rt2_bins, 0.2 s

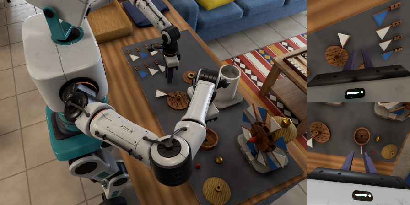R 409 -301 980, 0 0 -100, 0 -100 0, 38. L 458 44 884, 1 0 -100, 19 98 0, 26. Base. Camera 78 -693 1770, 23 56 -79, 92 -38 -1

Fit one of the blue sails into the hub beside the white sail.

0 128 128 128 128 128 128 179 138 155 128 128 128 201 203 128 128 128
